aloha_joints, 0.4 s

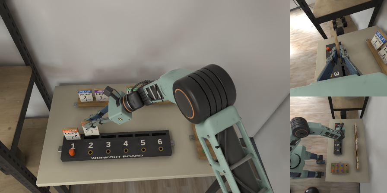R joints -30 46 -8 100 -92 -51 -136, 495 425 955, 1 79 -61, 100 -1 0, 9. Torso joints 396. Base. Camera 8 281 1757, 60 -8 -80, -8 -100 3
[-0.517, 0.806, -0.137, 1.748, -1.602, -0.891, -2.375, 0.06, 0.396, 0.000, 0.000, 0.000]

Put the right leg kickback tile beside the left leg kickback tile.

[-0.523, 0.813, -0.126, 1.761, -1.580, -0.877, -2.397, 0.00, 0.396, 0.000, 0.000, 0.000]
